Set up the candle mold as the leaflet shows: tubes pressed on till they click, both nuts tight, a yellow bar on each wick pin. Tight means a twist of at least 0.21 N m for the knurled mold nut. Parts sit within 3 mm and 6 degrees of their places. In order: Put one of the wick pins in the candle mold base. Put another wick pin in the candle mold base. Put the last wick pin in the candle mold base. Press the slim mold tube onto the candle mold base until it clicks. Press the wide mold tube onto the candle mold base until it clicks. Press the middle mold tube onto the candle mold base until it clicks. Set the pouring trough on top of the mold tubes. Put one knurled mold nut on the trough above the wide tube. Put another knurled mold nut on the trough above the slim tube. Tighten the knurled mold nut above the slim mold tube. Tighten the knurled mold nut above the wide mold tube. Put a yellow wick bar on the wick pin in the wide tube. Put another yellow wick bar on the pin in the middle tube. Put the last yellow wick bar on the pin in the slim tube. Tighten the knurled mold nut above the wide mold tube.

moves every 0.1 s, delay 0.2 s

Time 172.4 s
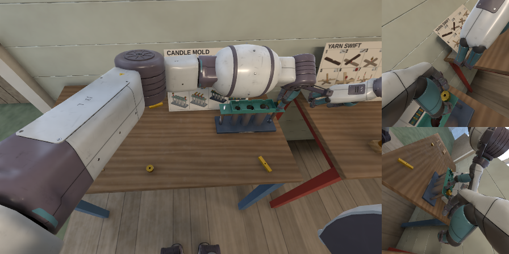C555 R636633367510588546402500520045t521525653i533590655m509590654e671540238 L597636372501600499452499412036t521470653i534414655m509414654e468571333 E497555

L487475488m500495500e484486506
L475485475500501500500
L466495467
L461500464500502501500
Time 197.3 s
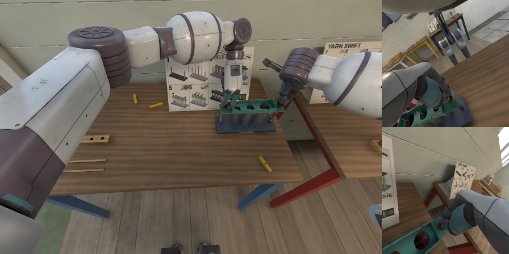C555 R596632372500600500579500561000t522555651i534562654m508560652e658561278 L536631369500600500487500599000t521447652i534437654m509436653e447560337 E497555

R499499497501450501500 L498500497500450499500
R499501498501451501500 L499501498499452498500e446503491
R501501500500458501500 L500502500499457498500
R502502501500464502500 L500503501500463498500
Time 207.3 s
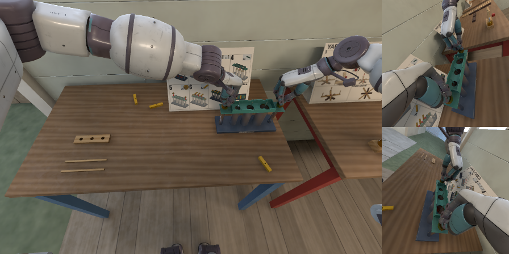C555 R597633373501600499405502531000t521556651i534561653m508560652e664556269 L537632371500600501425501434000t521446652i534437654m509436653e409539334 E497555

R500508501501523500500 L499509502500523501500
R500508501500523500500 L499508502499523501500e500517500
R500508502500523500500 L499508502499523501500e494540499
R500508502500525500500 L499508502500526501500e496551498
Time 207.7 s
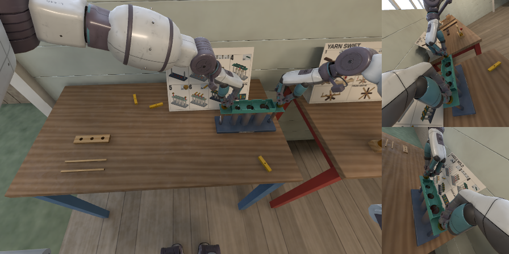C555 R596633373501600500424501565000t521556651i534561653m508560652e666553261 L536632371501600501405501467000t521446652i533437654m509436653e410533334 E497555

R500508501500528500500 L499508502500528500500e501555497
R501508501500529500500 L500508502499529500500e509553497
R501508501500530500500e500507499 L499508502499530501500e518541500
R500508501500533499500e498515502 L499508502500533501500e526525504
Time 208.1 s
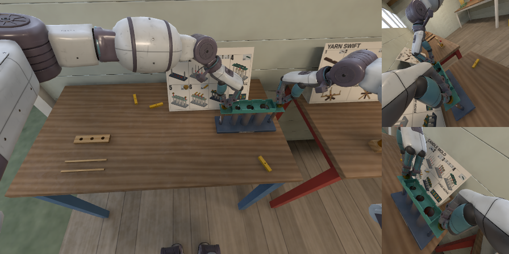C555 R596633373500600499457501590000t521556651i534561653m508560652e668551257 L537632371501600501400501509000t521446652i534437654m509436653e408552333 E497555

R500508501500535499500e496517508 L500508502500535501500e532514506
R501508502500538499500 L500508502500538501500e539509507
R501508502500544499500 L500509502500544502500e549504509
R501508502499549499500 L500509502500549502500e557500509
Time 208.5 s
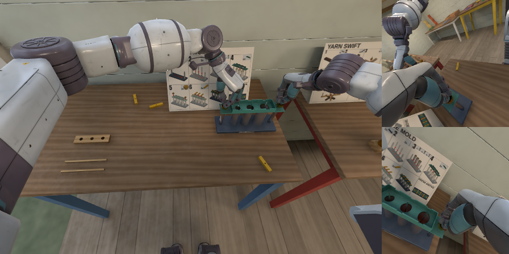C555 R596633372500600499498501600000t521556651i534561653m508560652e667555258 L536632371502600500413501549000t521446652i534437654m509436653e418564334 E497555

R501508502499552499500 L501509502500552502500e560496507
R501508502499547499500 L501508502500547501500e553494504
R500507502499528498500 L501508502500528501500
R500507501
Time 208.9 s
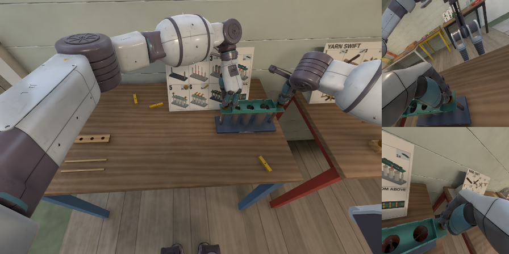C555 R596633373499600501569501572000t521556651i534561653m508560652e661564270 L536632370502600500473501596000t521446652i534437654m509436653e439563338 E497555

hold
hold
R501501502 L500502502
R501495502499497500500 L500496502500497500500
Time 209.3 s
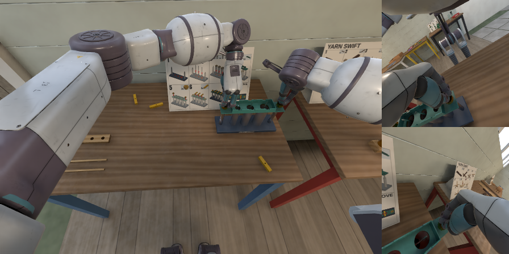C555 R596633373500600501579499561000t521556651i534561653m508560652e658568277 L536632370501600500488501599000t521446652i534437654m509436653e447562338 E497555

R501494502499479500500 L500495502501479500500
R500496500500459501500 L500496500501459500500e456503496
R499499497500451501500 L498500497500451499500e446505493
R499500496500451501500 L498500497500451498500
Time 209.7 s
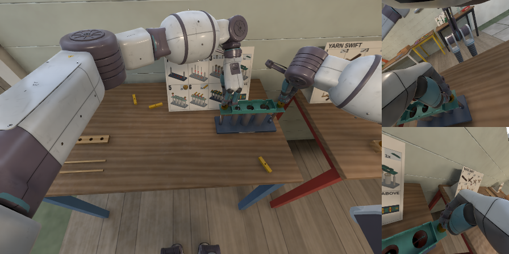C555 R596631372501600499564500576000t522557651i535562654m508560652e659566272 L536630370500600501467499594000t521446652i534437654m509436653e442562336 E497555

R501502498500456501500 L499502499499456498500e450501491
R502504501500461502500 L500504501499461498500
R502503502500464503500 L501503501500464498500
R501502501500466502500 L501502500500466498500e469488493
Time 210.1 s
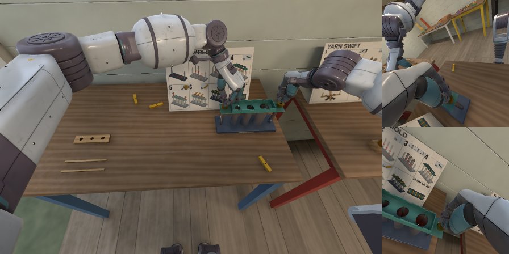C555 R596631372502600499501501600000t522557651i535562654m508560652e667556259 L536630370499600500415499552000t521446652i534437654m509436653e422562335 E497555

R501501499500468502500 L500501499500469498500e476477495
R500501499500470502500 L499501499501470498500e482470497
R501501500500471502500 L500501499501471499500
R500503501499472501500 L500503498500472499500
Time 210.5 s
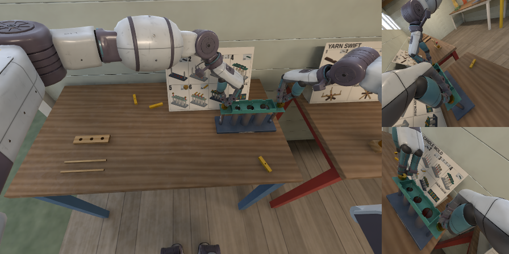C555 R596631372501600500453501588000t522557651i535562654m508560652e668553255 L536630371499600500400499505000t521446652i534437654m509436653e409555333 E497555

R500502502499473501500 L500503499500473499500e491499497
R499501501499472501500 L500502500500473499500e490523495
R499501500499471501500 L499502500500471500500e494527496
R499501500499469501500 L500501500501469500500
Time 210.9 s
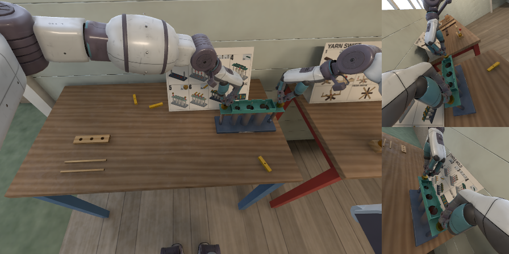C555 R596631372501600500421501562000t522557651i535562654m508560652e666555258 L536630370500600499407500464000t521446652i534437654m509436653e404546332 E497555

R500501500499468500500 L501500500502468500500
R500502500499464500500e485513533 L501502499501464501500
R500501501499458500500 L501502500501458501500
R500501501499453500500 L501501500501453501500e533516508
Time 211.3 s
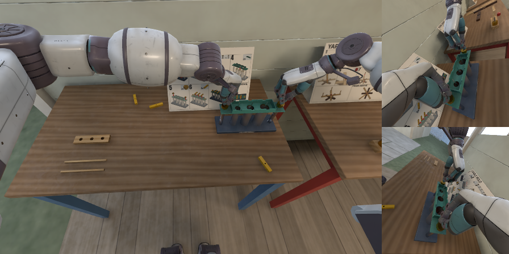C555 R596631372501600501403500526000t522557651i535562654m508560652e663560267 L536630370501600499428500430000t521446652i534437654m509436653e404556331 E497555

R499502500498450499500 L501502500501450501500
R499501501498449498500e470509547 L501501500501449501500e550516509
R499501501498448498500 L501502499500448502500
R499500501499448498500 L501501499500448503500e557507508
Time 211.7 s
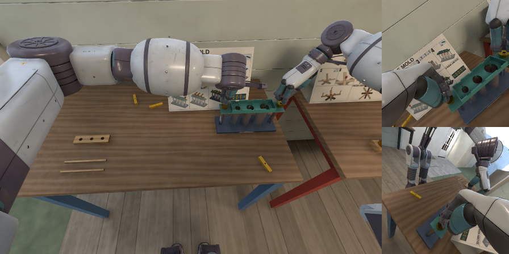C555 R596631372499600501413500451000t522557651i535562654m508560652e654566283 L536630370502600499497499400000t521446652i534437654m509436653e416563333 E497555

R499501500499448498500 L501502498500448503500e557487510
R499503500498458498500e482496524 L501502499500458503500e546489506
R499509499498478498500 L501508499500478503500
R499512499499503498500e498500502 L500513499500504502500
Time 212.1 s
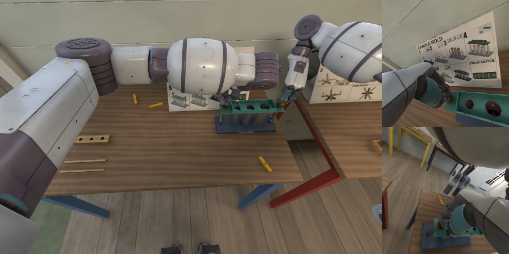C555 R596631373499600501470501405000t522557651i535562654m508560652e644567298 L536631370502600500567498426000t521446652i534437654m509436653e437566336 E497555

R499508499500529499500e509501489 L500508499500530501500
R499508500500546499500e517503478 L500508500499546501500
R500508501499552500500e523503470 L500508500499552501500e453479500
R501507501500552501500e527499463 L499508500499553501500e450482497
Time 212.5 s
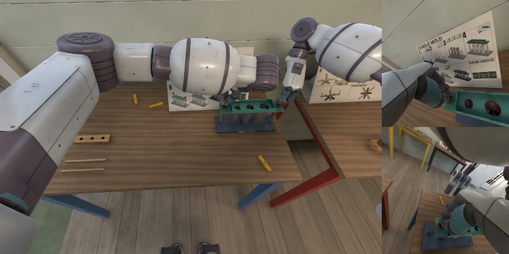C555 R596634374501600501454501411000t521556651i534561653m508560652e643566301 L537632371501600501553500415000t521446652i534437654m509436653e439563338 E497555

R501507501500552502500e529496457 L499508500499553500500e450485493
R501507501501552502500e529492454 L498509500499552500500e454486491
R501507501501550501500e527489454 L498509500499550500500t501492497e461486491
R501507501501546501500e523487457 L498508501499546500500e471486493
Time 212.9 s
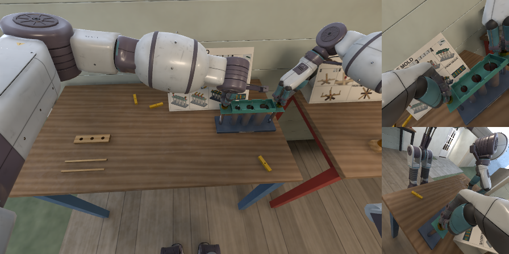C555 R596633373502600499409501459000t521556651i534561653m508560652e653565286 L537632371500600500488500401000t521446652i533437654m509436653e420553337 E497555

R500507501501539502500 L498509501499539500500t501493498i499504499m500503499e482485495
R500507501501534501500 L498509501499534500500t501495498i499503499
R500507501501531501500 L498509501498531500500t501496499i499502499m500502499
R500507501501529501500 L498509501499529501500
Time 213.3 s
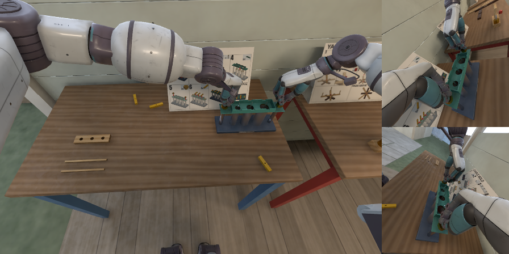C555 R596633373501600499403502525000t521556651i534561653m508560652e663560270 L537632371500600501429501430000t521446652i533437654m509436654e408545334 E497555

R500507501501527501500 L499509502499526501500t501495498i499503499
R500507501501525500500 L499509502499525501500t501494498m499503499
R500507501500525500500 L499509502500525501500t501496499i500503499m500502499e499527500
R500507502500526500500 L499508502500526500500t501497499i500504499e499544498
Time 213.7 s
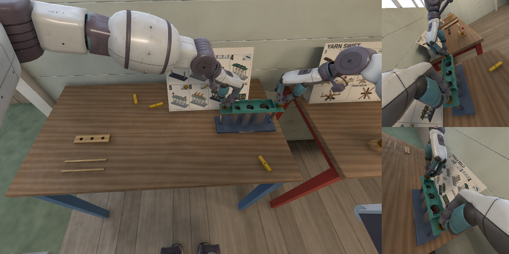C555 R596633373500600499426501567000t521557651i534561653m508560652e666555261 L536632371500600500405501469000t521447652i533437654m509436654e408539334 E497555

R500508502500527500500 L499508502499528500500t501496499i500502499e503554497
R500507501500528500500 L499508502499529501500t501495498i499502499e511546498
R500507501500530500500 L500508501500530501500t501494498e519530502
R500508501500533499500e498514502 L500508501500533501500t501494498i499504499m499503499e526519504
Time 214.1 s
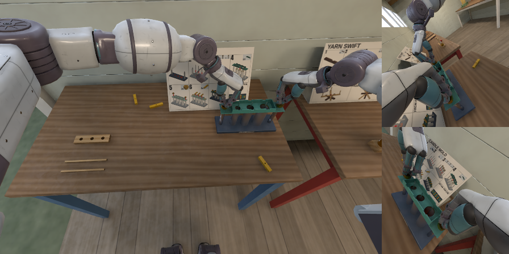C555 R596633373500600499456501590000t521556651i534561653m508560652e668553257 L536632371501600500400501508000t521447652i534437654m509436654e408554333 E497555

R500507501500536499500e496519507 L500508502500536501500t501492498e533514506
R500507502500540499500 L500509502500539501500t501492497i499504498m499504498e540510508
R500508502500545499500 L500509502500545501500t501491497e549505509
R500507502500550499500 L500509502500550502500t501492497e558501509
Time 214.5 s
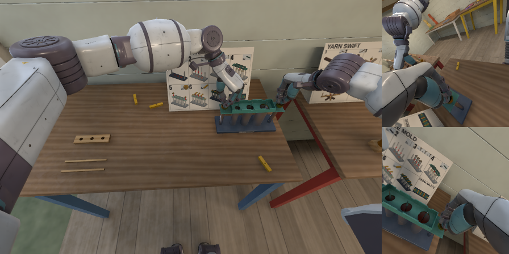C555 R596633373499600499504501600000t521557651i534561653m508560652e667557257 L536632371502600501416501555000t521447652i534437654m509436654e417563334 E497555

R501507503499552499500 L501509502500552502500t502491497e561497507
R501507502499546499500 L501508502500546502500e553495504
R500507502499527498500 L501508502500527502500e532497501
L501508501500510501500e513500500
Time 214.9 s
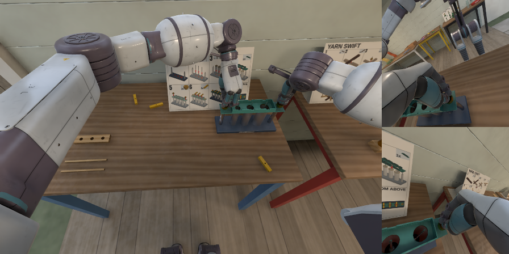C555 R596633373499600500569501572000t521557651i534561653m508560652e661567269 L536632370502600500473500596000t521447652i534437654m508437654e439563338 E497555

hold
hold
R501500502 L500501501
R501494501499497500500 L500495501500497500500
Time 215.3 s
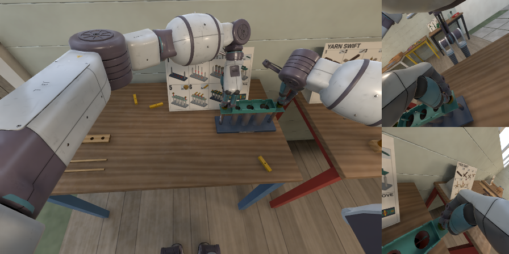C555 R596633373500600500579499561000t521557651i534561653m508560652e657572276 L536632370501600500488500599000t521446652i534437654m508436654e447562338 E497555

R501494502500479500500 L500494502500479500500
R500496500500460501500 L500496500500460500500e459503496
R500500497500452501500 L499501497500452499500e447505494
R500500497500451501500 L499501498500451498500
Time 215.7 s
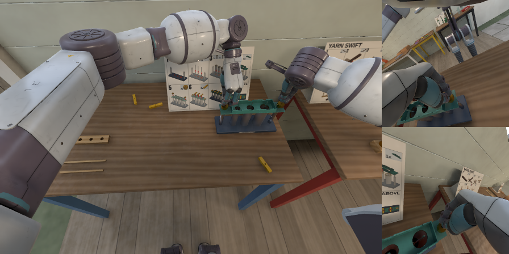C555 R596631372501600499564500577000t522557651i535562654m508560652e658569271 L536630370500600500468499595000t521446652i534437654m508436654e442561337 E497555

R500502499500455501500 L499503499500455498500e450501491
R501503501500461502500 L500503501499461498500
R502503501500465503500 L500502501500465498500
R501503499500467502500 L500503499500467498500e469489493
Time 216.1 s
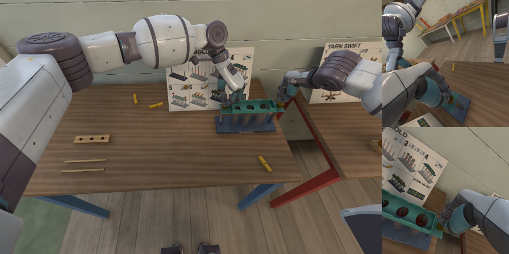C555 R596631372502600499508501600000t522557651i535562654m508560652e666558259 L536630370499600501419498558000t521446652i534436654m508436654e422562335 E497555

R501501499500469502500 L500501498500469498500
R500501500500470502500 L500500499500470498500e482472497
R500502501499471501500 L500503499500471499500
R500502501499472501500 L500502500500472499500
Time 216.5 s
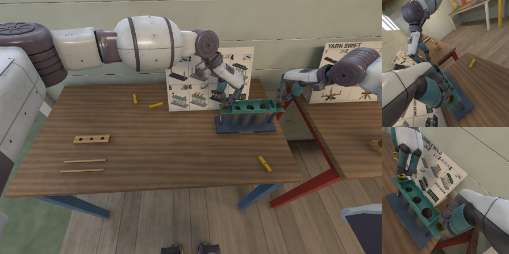C555 R596631372501600500454500589000t522557651i535562654m508560652e668555255 L536630370499600500400499506000t521446652i534436654m508436654e409556333 E497555

R500503500499473501500 L500503499500473499500e492492498
R500502500499472501500 L500502499501472500500e491517496
R499501500499469501500 L500502499501470500500e491541493
R499500501499466501500 L500501500501467500500e497541494
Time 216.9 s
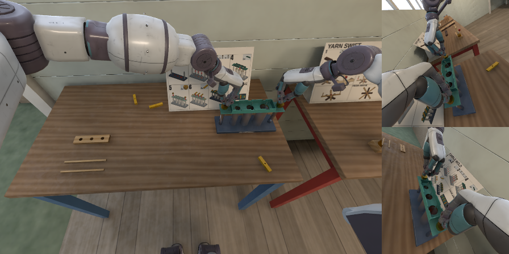C555 R596631372501600500422501563000t522557651i535562654m508560652e666557258 L536630370500600499406500465000t521446652i534436654m508436654e405546332 E497555

R499501501499464500500 L499501501501463500500
R500502501499460500500e483516536 L501501501501459500500
R500502500498455500500 L502502500501456501500
R500502500498452500500 L501502500501453501500e536517508
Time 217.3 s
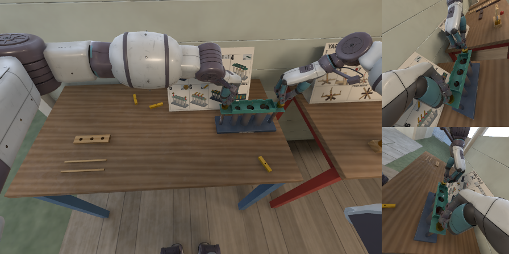C555 R596631373501600501401500516000t522557651i535562654m508560652e663563267 L536630370501600499436500423000t521446652i534436654m508436654e404560330 E497555

R499501501498450499500 L501501500501450502500
R499501501498450498500 L501501500501449502500e551517508
R499502500498450498500 L501502499501450502500e554517506
R499500500499450498500 L501501499500450503500e555499509
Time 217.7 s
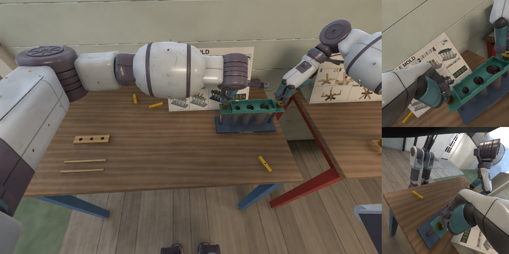C555 R596631373499600501415500447000t522557651i535562654m508560652e653569284 L536630370502600499502499400000t521446652i534436654m508436654e417568332 E497555

R499501500499454498500e479498529 L501503498500455503500e550494508
R499508500498472498500e487495518 L501507499500473503500
R499513500498495498500e495499506 L500513499500495502500
R499509499499521499500e506502492 L499509500500521502500e484491501
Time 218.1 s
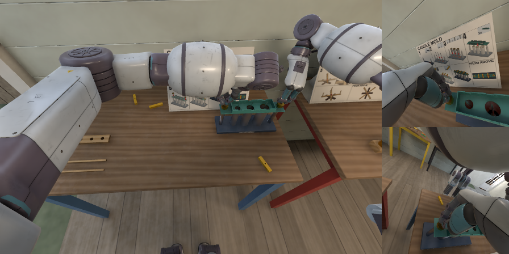C555 R596632373499600501467501405000t522557651i535562654m508560652e643570298 L536631370502600500564499423000t521446652i534436654m508436654e437570335 E497555

R499507499500541500500e516503478 L499508499499541501500e464481501
R500507501500549500500e523501469 L500508500499549501500t501492497e453479499
R500507501500551500500e526498463 L499508500499551501500e450482496
R500507501500551501500e528495458 L499508500499551500500e451485494
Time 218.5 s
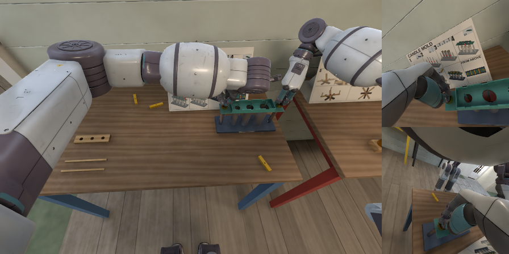C555 R596634374501600500435501424000t521557651i534561653m508560652e645570297 L537633371500600500532500405000t521446652i534437654m508436654e433567337 E497555

R500507501501550502500e528491455 L498508500499551500500e454486492
R500507501501549502500e527488455 L498508500499549500500e461487492
R501507501501547501500e523485457 L498509501499547500500e471485493
R501507501501540501500 L498509501499541500500e482484496
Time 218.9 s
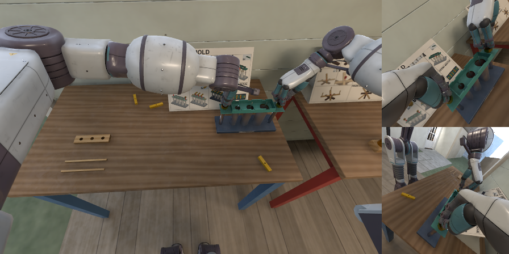C555 R596634373502600499401502488000t521557651i534561653m508560652e656567281 L537632371500600501459500409000t521446652i534437654m508436654e414558334 E497555

R500507501501533501500 L498509501499534500500e491484498
R500507501501530501500 L498509502498530500500
R500507501501529501500 L499509502499529500500
R500507501501528501500 L499508502499528500500
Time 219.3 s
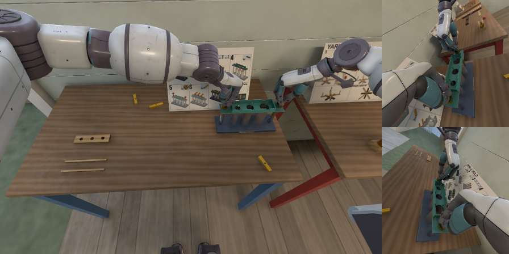C555 R596634373501600499408502538000t521557651i534561653m508560652e664560266 L537632371500600501419501441000t521446652i534437654m508436654e406549333 E497555

R500507501501527500500 L499508502499527501500
R500507502501527500500 L499508502500527501500e505523500
R500507502500528500500 L499508502500528501500e506532499
R500507501500529500500 L499508502499529501500e512531501
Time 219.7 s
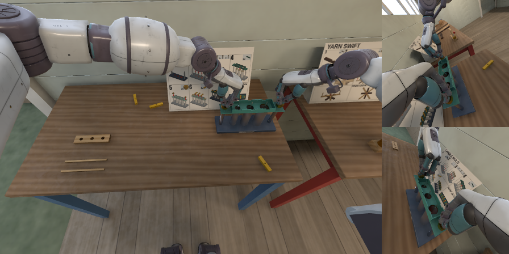C555 R596633373501600500435501576000t521557651i534561653m508560652e667556259 L536632371501600500401501483000t521446652i534437654m508436654e406548333 E497555

R500507501500529500500 L500508502499530501500e517525502
R500507501500531500500e499508500 L500508502500531501500e523519504
R500507502500534499500 L500508502500533501500e528515505
R500507502500535499500 L500508502500535501500e534512506
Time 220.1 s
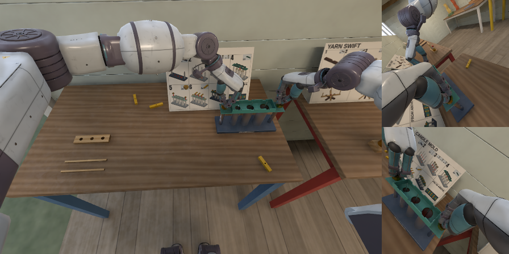C555 R596633372500600499472501596000t521557651i534561653m508560652e668555256 L536632370501600500403501526000t521446652i534437654m508436654e411559333 E497555

R501507502500539499500 L500508502500540501500e542508508
R501507502500545499500 L500508502500546501500e551503509
R501507502499550499500 L501509502500549502500e558499508
R501507502499551499500 L501509502500551502500e559496505
